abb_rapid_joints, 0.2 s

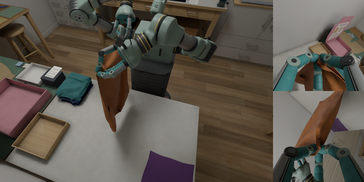R joints 138 34 -61 122 150 -132 36, 356 -109 462, 78 16 -61, -25 97 -6, 0, tips 0 -10 145, 5 4 142, -5 4 143. L joints 123 10 -77 55 -93 68 -53, 637 -87 524, 57 -71 -43, -26 -64 72, 0, tips 0 10 143, 6 -3 143, -4 -4 142. Torso joints 259. Base. Camera 911 119 863, -56 -17 -81, -28 96 0
T_ROB_R: MoveAbsJ [138.0,33.8,-61.3,122.1,150.0,-132.1,36.5], vmax, fine, tool0;
T_ROB_R: g_MoveTo 0.0;
T_ROB_R: Set_thumb [0.0,-10.4,145.0];
T_ROB_R: Set_index [4.5,3.5,142.5];
T_ROB_R: Set_middle [-5.2,3.9,142.8];
T_ROB_L: MoveAbsJ [123.2,9.9,-77.2,54.7,-92.5,67.7,-52.9], vmax, fine, tool0;
T_ROB_L: g_MoveTo 0.0;
T_ROB_L: Set_thumb [0.0,9.5,142.8];
T_ROB_L: Set_index [6.2,-2.6,142.5];
T_ROB_L: Set_middle [-3.8,-3.9,141.6];
Set_torso [259.0];
Set_base [0.0,0.0,0.0];

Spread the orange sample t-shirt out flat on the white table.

T_ROB_R: MoveAbsJ [143.9,33.2,-68.9,117.4,151.4,-131.9,36.8], vmax, fine, tool0;
T_ROB_R: g_MoveTo 28.0;
T_ROB_R: Set_thumb [0.0,15.5,127.1];
T_ROB_R: Set_index [-22.3,-12.2,117.6];
T_ROB_R: Set_middle [21.5,-12.9,118.1];
T_ROB_L: MoveAbsJ [122.2,8.0,-78.4,55.0,-95.3,63.7,-50.6], vmax, fine, tool0;
T_ROB_L: g_MoveTo 22.9;
T_ROB_L: Set_thumb [0.0,-11.0,128.9];
T_ROB_L: Set_index [-20.5,11.6,118.9];
T_ROB_L: Set_middle [20.0,11.3,118.7];
Set_torso [260.0];
